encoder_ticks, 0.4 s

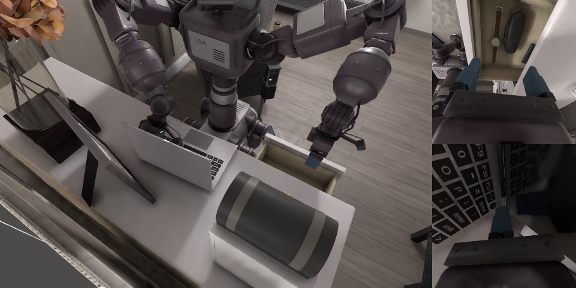R joints 129 23 -122 94 -102 53 6, 656 51 1102, 65 -11 -75, 75 19 63, 0. L joints 47 129 -61 119 114 -57 -85, 383 562 1122, 12 0 -99, 99 0 12, 83. Torso joints 248. Camera 941 524 1829, -49 -31 -82, -53 85 -1
3519,2306,665,3116,884,2654,2114,0,2580,3518,1352,3405,3347,1403,1080,83,248

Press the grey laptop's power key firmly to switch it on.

3510,2300,662,3115,872,2651,2126,0,2580,3517,1352,3405,3346,1403,1080,83,248
